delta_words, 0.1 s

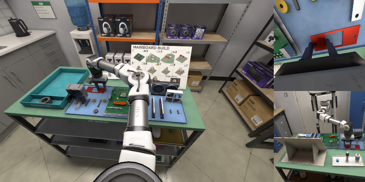R -257 524 585, 0 100 0, -100 0 9, 43. Base. Head -11 43. Camera 540, 0 68 73, 100 0 0

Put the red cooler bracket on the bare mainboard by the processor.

R right 3 up 17 tipaway 0 close 8 B500500500
